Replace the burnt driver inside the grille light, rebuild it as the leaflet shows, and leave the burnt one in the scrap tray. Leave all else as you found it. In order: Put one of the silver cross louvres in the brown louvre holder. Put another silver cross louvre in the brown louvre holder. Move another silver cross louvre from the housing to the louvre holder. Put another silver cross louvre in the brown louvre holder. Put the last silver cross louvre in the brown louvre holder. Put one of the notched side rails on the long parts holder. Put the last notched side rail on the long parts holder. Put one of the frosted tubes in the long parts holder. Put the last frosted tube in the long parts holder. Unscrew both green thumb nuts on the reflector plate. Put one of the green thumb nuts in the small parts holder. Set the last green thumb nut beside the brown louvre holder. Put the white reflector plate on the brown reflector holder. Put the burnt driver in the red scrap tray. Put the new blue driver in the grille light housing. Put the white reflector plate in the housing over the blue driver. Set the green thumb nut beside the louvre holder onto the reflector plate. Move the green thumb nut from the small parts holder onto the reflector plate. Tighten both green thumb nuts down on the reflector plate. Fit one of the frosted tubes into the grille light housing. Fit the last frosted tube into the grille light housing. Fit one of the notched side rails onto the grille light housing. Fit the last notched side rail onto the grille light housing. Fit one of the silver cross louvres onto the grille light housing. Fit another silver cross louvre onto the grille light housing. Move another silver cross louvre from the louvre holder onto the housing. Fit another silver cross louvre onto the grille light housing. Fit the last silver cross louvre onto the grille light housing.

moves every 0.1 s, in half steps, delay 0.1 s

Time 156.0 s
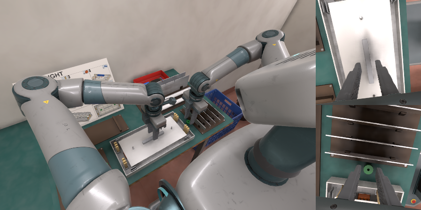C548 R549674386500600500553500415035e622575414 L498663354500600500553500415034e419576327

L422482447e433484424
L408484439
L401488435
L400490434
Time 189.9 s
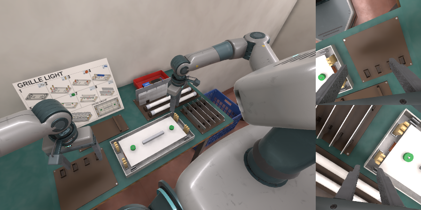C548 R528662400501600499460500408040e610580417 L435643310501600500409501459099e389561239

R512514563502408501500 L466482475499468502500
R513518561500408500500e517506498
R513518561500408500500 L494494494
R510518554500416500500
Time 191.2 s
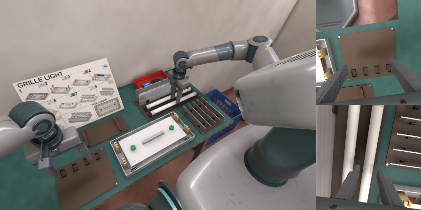C548 R531668419500600500553500415040e614583416 L430641307500600500415500447099e390563233

R503516499
R501526498
R501532498
R501536498
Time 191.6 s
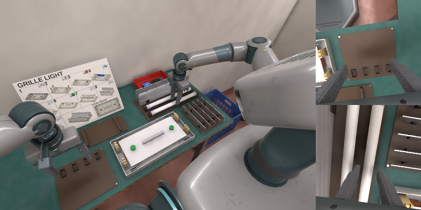C548 R531672419501600500553500415040e614585416 L430641307500600500415500447099e390563233

R501534498
R501524498e497508501
R501514498
R502506501
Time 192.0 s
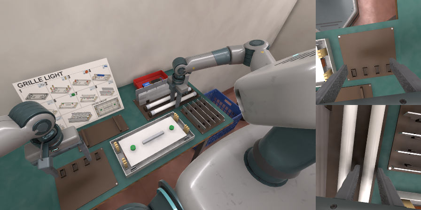C548 R531677419500600500553500415040e613587417 L430641307500600500415500447099e390563233

hold
hold
R501498498502500501481
hold
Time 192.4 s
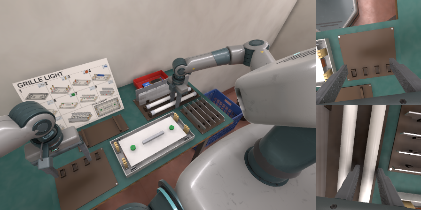C548 R531677419500600500553500415038e613587417 L430641307500600500415500447099e390563233

hold
hold
hold
R503486499500500500495
R503474499
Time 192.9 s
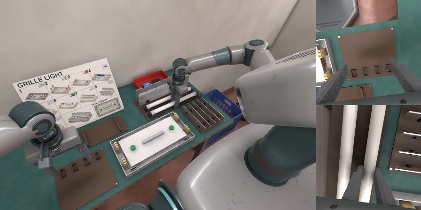C548 R531676419500600500553500415025e613587417 L430641307500600500415500447099e390563233

R501458498
R500448496
R497448489
R495454476
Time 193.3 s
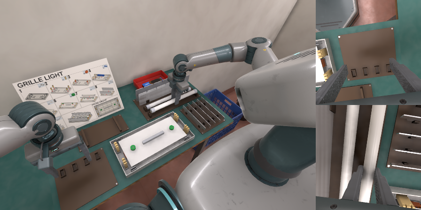C548 R531669418500600501553501415025e614583416 L430641307500600500415500447099e390563233

R487462455
R478466431
R470474406e458482505
R464478391e441482505
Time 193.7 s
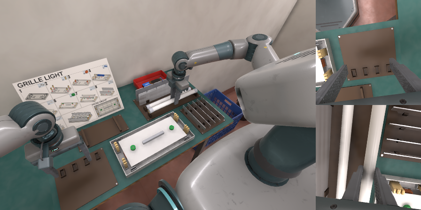C548 R527663408500600501553501415025e610580417 L430641307500600500415500447099e390563233

R462484383
R461488380
R462494378497500501500
R462498378
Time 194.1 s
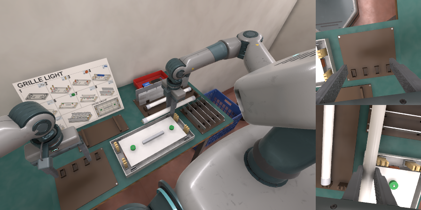C548 R520661387500600501553501415025e598578418 L430641307500600500415500447099e390563233

R461500380
R461500380e395502489
R461502380e386502484 L503498499
R462502383e385502479
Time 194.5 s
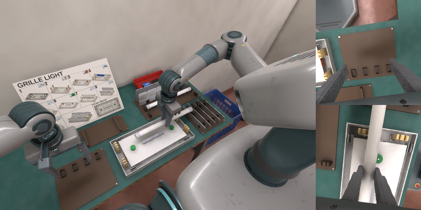C548 R513662366500600501553501415025e579579416 L430641307500600500415500447099e390563233

R464500391
R471504407
R479502430
R488500453
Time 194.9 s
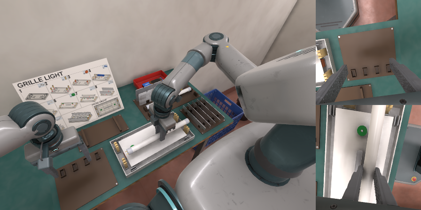C548 R507662349500600501553500415025e561580412 L430641307500600500415500447099e390562233

R495498476
R499498490
hold
hold
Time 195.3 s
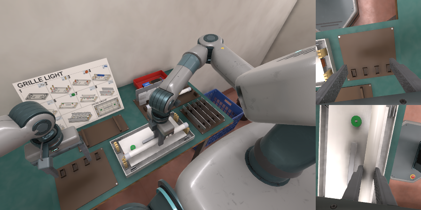C548 R506662346500600500553500415025e558580411 L430641307500600500415500447099e390562233

hold
R503506499
R502514501500502500500
R502522501
R503526499
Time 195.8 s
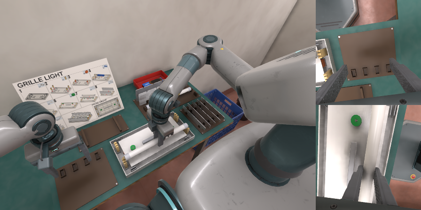C548 R506665346500600500553500415025e558582411 L430641307500600500415500447099e390562233

R503528499
R503528499
R503520499
R503514499500500500515
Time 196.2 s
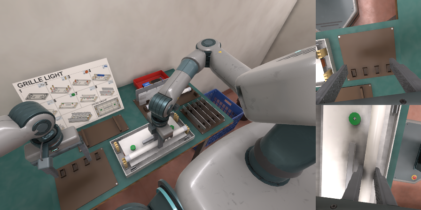C548 R506670346500600500553500415026e558586411 L430641307500600500415500447099e390562233

hold
hold
hold
R503496499
R503484499
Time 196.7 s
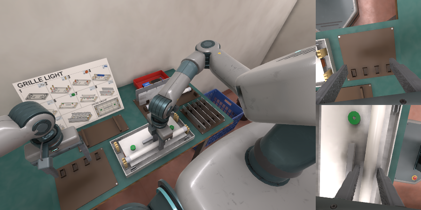C548 R506671346500600500553500415040e558587411 L430641307500600500415500447099e390562233

R503468499
R503450499
R502442501
R504450509
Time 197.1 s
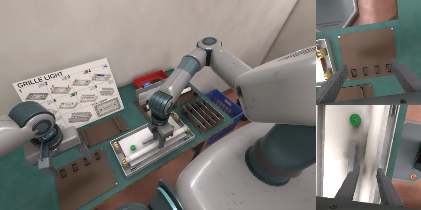C548 R506663346500600500552500415040e559582411 L430641307500600500415500447099e390562233

R508464521
R513480545
R518492568e563488519
R523500592e585496525
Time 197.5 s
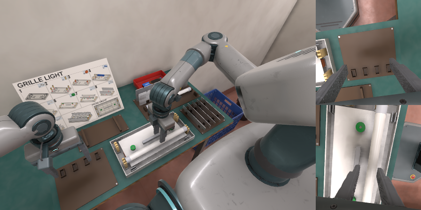C548 R507659353500600500553500415040e566578413 L430641307500600500415500447099e390562233

R525506607e595498523
R527508616
R528510618
R528510618
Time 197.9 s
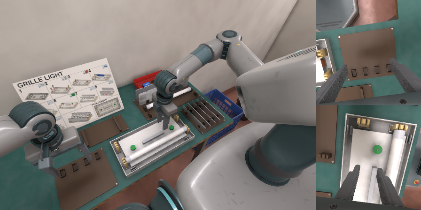C548 R512660373500600499553499415040e583578417 L430641307500600500415500447099e390562233

R528514618
R530516619
R529516621
R529514621e556506500
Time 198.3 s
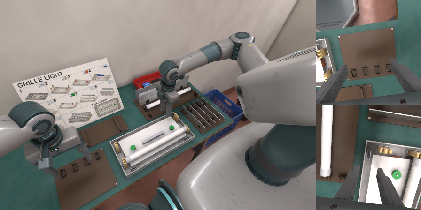C548 R516663394500600499553499415040e596581418 L430641307500600500415500447099e390562233

R528514618e547506500
R528512618e540502498
R526512617
R525512607
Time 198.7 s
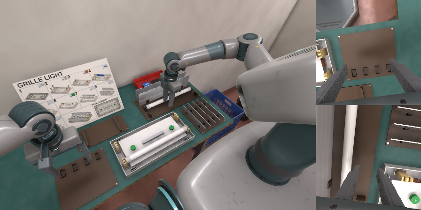C548 R521666415500600499553499415040e604582418 L430641307500600500415500447099e390563233

R522508594
R518508568
R512506547
hold
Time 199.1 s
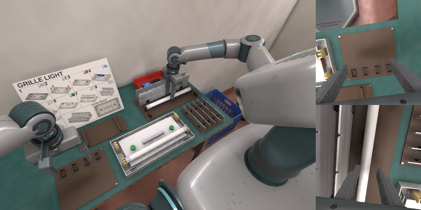C548 R524668429500600499552499415040e607583417 L430641307500600500415500447099e390563233

hold
R502498501
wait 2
R501508498502498501500
R501518498
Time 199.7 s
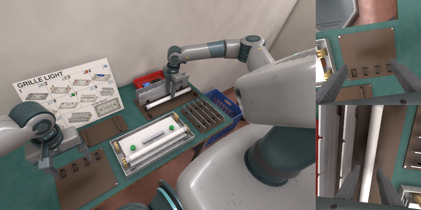C548 R524668430500600500553500415040e607583417 L430641307500600500415500447099e390563233

R502528497
R501532498
R501534498
R501534498
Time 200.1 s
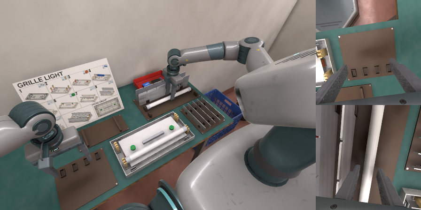C548 R524673430500600500553500415040e606586417 L430641307500600500415500447099e390563233

R501526498
R501516498
hold
hold
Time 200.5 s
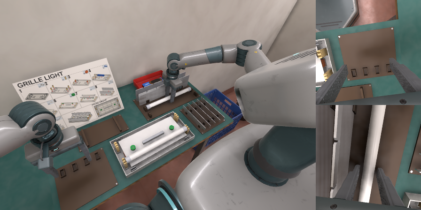C548 R524677430500600500553500415040e606588417 L430641307500600500415500447099e390563233

R503498499
R503498499500500500481
hold
hold
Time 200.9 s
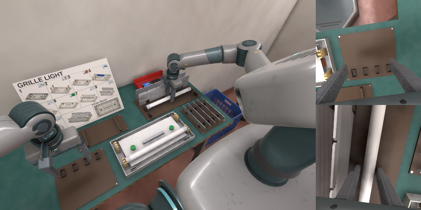C548 R524677430500600500553500415025e606588417 L430641307500600500415500447099e390563233

hold
R501492498
R501480498500500500495
R501464498
R503452499
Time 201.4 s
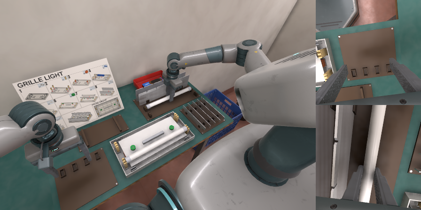C548 R524675430500600500553500415025e606587417 L430641307500600500415500447099e390563233

R500450496
R496456486
R488464470
R478472447
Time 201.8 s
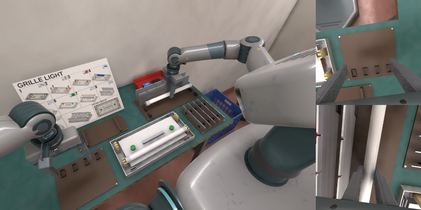C548 R523667427500600500553500415025e606583417 L430641307500600500415500447099e390563233

R469480426e471486502
R460484410e460486502
R455486399
R452488393
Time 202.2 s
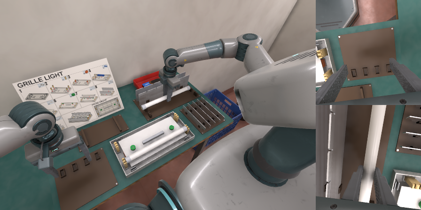C548 R517664413500600501553501415025e600581418 L430641307500600500415500447099e390563233

R452490393
R454492392
R454492392
R454494392
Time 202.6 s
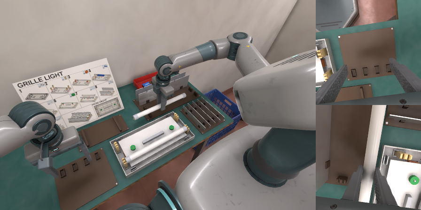C548 R508663395500600501553501415025e588580417 L430641307500600500415500447099e390563233

R453494394e418494489
R453496394
R456496400
R461498408
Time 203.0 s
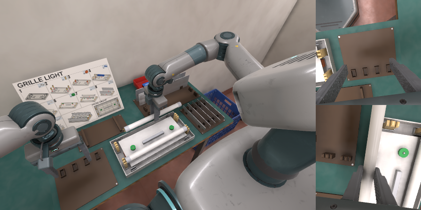C548 R499662376500600501553500415025e573579415 L430641307500600500415500447099e390563233

R469498426
R479498448
R488498470
hold
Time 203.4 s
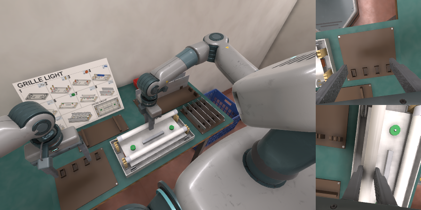C548 R494662366500600501553500415025e563580412 L430641307500600500415500447099e390563233

hold
hold
R503506499
R503514499
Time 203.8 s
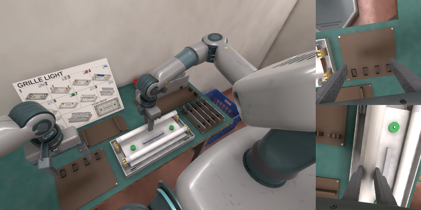C548 R494663365500600500553500415025e563580412 L430641307500600500415500447099e390563233

R503522499
R503526499
R503528499499502502500
R503528499
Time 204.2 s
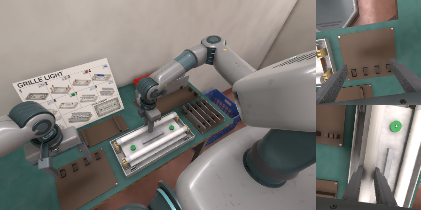C548 R494667365500600500553500415025e563584412 L430641307500600500415500447099e390563233

R503520499
R503512499500500500515
hold
hold
